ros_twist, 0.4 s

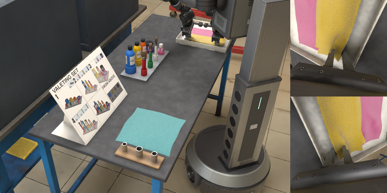R 398 -43 30, 29 -26 -92, 68 -62 39, 24. L 531 101 29, 29 -27 -92, -68 62 -39, 24. Base. Camera -1348 1055 1110, 75 -26 -60, -32 -95 0

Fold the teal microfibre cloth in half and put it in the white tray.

right_twist: {linear: {x: -0.018, y: 0.013, z: 0.041}, angular: {x: 0.03, y: 0.06, z: 0.00}}
right_gripper: {position: 0.024}
left_twist: {linear: {x: -0.017, y: 0.014, z: 0.044}, angular: {x: 0.06, y: 0.03, z: 0.00}}
left_gripper: {position: 0.024}
cmd_vel: {linear: {x: 0.000, y: 0.000}, angular: {z: 0.000}}
